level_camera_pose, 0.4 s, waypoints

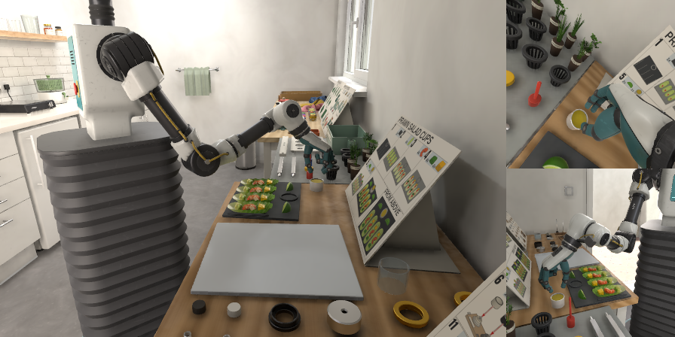R 209 359 1042, 0 100 0, 100 0 -4, 28, tips 15 25 125, 24 68 125, 6 68 125, -10 40 66, -22 39 59. Base. Camera 434, -1 32 95, 100 2 0
R552590511500600500600500496028t500500500i500500500m500500500r500500500l500500500 B500500500

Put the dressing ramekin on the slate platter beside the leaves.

R552591511500600500600500496051t500484500i500516500m500516500
